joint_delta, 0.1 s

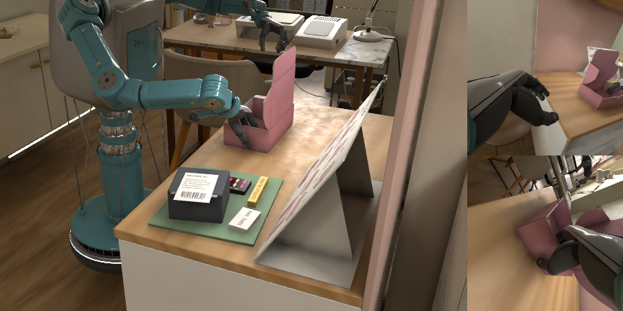R joints 60 35 -34 63 85 -74 -91, 632 -262 843, 38 4 -92, -1 100 4, 5, tips 16 40 122, 21 60 124, 4 60 125. L joints 27 68 -19 114 91 -35 34, 518 244 969, 9 -77 -63, -99 0 -14, 41, tips 15 -19 125, 21 -75 126, 5 -74 125. Torso joints 250. Base. Camera 1072 -1476 1486, -33 82 -47, 93 38 1

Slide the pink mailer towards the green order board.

R524502510423513477437495t501508498i499493498m500495498 L502499499500499499501501t500500500m500499500 B500500500
